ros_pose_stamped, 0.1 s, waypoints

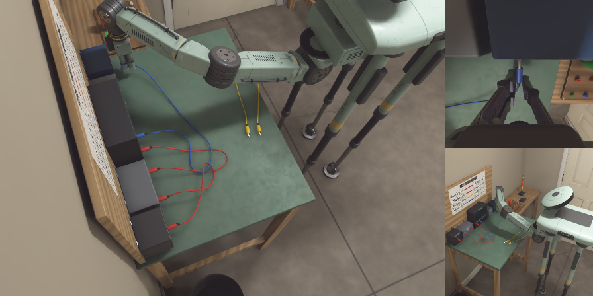R 809 -259 57, 0 0 -100, 1 -100 0, 12. Base. Camera 858 616 1105, -21 -39 -90, -93 37 6
pose: {position: {x: 0.8091, y: -0.2585, z: 0.0567}, orientation: {x: -1.000, y: -0.005, z: -0.001, w: 0.002}}
gripper: {position: 0.0124}
base: {forward: 0.0000, left: 0.0000, turn_left: 0.000}

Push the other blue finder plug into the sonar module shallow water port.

pose: {position: {x: 0.8231, y: -0.2589, z: 0.0565}, orientation: {x: -1.000, y: 0.004, z: -0.001, w: 0.003}}
gripper: {position: 0.0000}
base: {forward: -0.0005, left: 0.0002, turn_left: 0.000}
